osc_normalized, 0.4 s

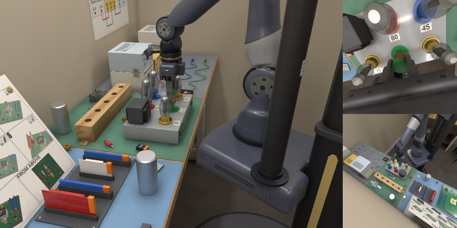R 348 95 109, 0 0 -100, 55 -84 0, 31. Base. Camera -297 705 517, 64 -60 -48, -69 -72 -2

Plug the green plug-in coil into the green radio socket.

[-0.004, -0.003, -0.089, 0.000, 0.000, 0.000, 1.00, 0.000, 0.000, 0.000]
